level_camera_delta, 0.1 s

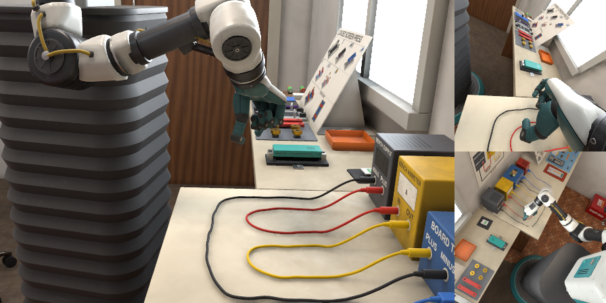R 45 242 814, -4 100 2, 51 0 86, 33, tips 15 13 110, 15 80 111, 6 43 74, -10 40 66, -21 39 60. Base. Camera 1144, 1 31 95, 100 -2 0

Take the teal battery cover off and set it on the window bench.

R502500501500500500501t500500499i500500500m500500500r500500500l500500500 B507507551
